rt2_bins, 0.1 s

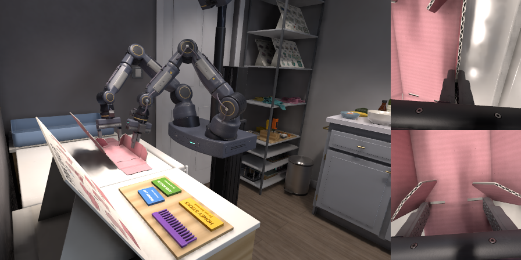R 495 -202 874, 1 20 -98, 100 -5 0, 82. L 433 -68 885, 26 -2 -97, -96 5 -26, 3. Base. Camera 906 921 1271, -63 -73 -27, -77 64 5

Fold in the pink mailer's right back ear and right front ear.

0 127 111 131 132 127 128 65 128 128 128 128 128 128 255 128 128 128
